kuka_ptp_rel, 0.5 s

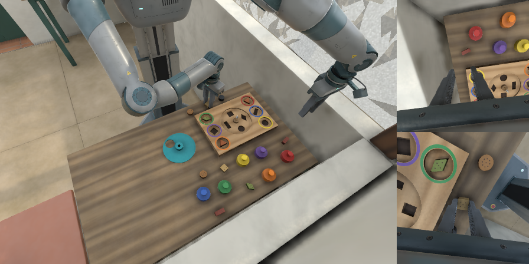R joints 55 -5 -105 103 -126 88 -1, 306 150 27, 0 0 -100, -91 -42 0, 26. L joints 103 -15 124 94 78 59 114, 611 428 212, 0 0 -100, 10 -99 0, 38. Torso joints 892. Base. Camera 855 -150 804, -45 21 -87, 37 93 3

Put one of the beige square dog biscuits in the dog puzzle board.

R: PTP_REL {A1 8.30, A2 4.27, A3 6.89, A4 -0.02, A5 8.75, A6 0.81, A7 -8.53}
R: GRIP(23.0)
